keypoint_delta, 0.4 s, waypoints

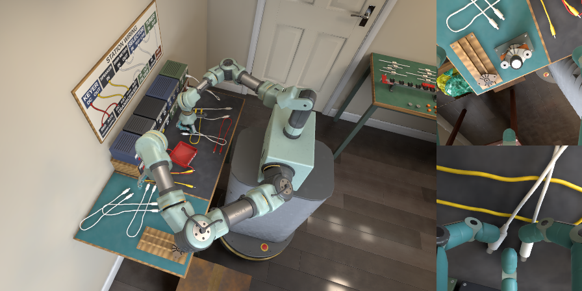R -105 1172 895, 0 100 1, -40 1 -91, 24, tips 0 -20 132, 17 10 132, -17 10 133. L -162 880 427, 0 100 0, 23 0 97, 142, tips 0 82 147, 71 -41 147, -71 -41 147. Base. Camera 1190, 4 83 56, 100 -5 0

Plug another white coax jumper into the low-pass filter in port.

R499521500503499499502499499t500499500i500500500m500500500 L500500499 B500500500
